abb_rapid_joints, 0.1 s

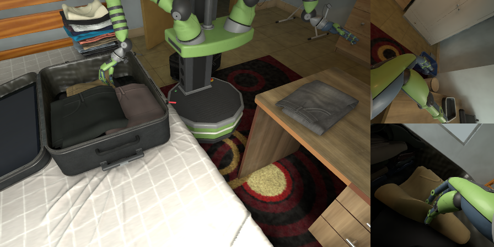R joints -37 -45 -130 136 3 -52 -37, 17 -705 85, 0 -17 -99, 0 -99 17, 14, tips 12 15 147, 27 43 144, 4 46 146. L joints -4 26 -36 137 5 -58 104, 601 493 352, 99 -6 -11, -1 -90 43, 118, tips 15 27 141, 23 -110 144, 6 -110 144. Torso joints 378. Camera 1287 -835 935, -63 32 -71, 46 89 0
T_ROB_R: MoveAbsJ [-37.1,-44.9,-129.9,135.6,3.1,-52.3,-36.6], vmax, fine, tool0;
T_ROB_R: g_MoveTo 13.8;
T_ROB_R: Set_thumb [11.8,15.3,146.6];
T_ROB_R: Set_index [27.1,42.6,144.3];
T_ROB_R: Set_middle [4.0,45.6,145.6];
T_ROB_L: MoveAbsJ [-4.1,26.1,-36.4,136.5,4.8,-57.6,103.5], vmax, fine, tool0;
T_ROB_L: g_MoveTo 118.1;
T_ROB_L: Set_thumb [15.1,27.5,140.9];
T_ROB_L: Set_index [23.1,-110.2,143.8];
T_ROB_L: Set_middle [6.1,-110.3,143.7];
Set_torso [378.1];

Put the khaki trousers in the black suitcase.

T_ROB_R: MoveAbsJ [-37.2,-45.1,-130.0,135.6,3.2,-52.5,-36.7], vmax, fine, tool0;
T_ROB_R: g_MoveTo 0.0;
T_ROB_R: Set_thumb [15.3,34.3,147.6];
T_ROB_R: Set_index [21.6,40.6,140.3];
T_ROB_R: Set_middle [5.5,47.6,142.1];
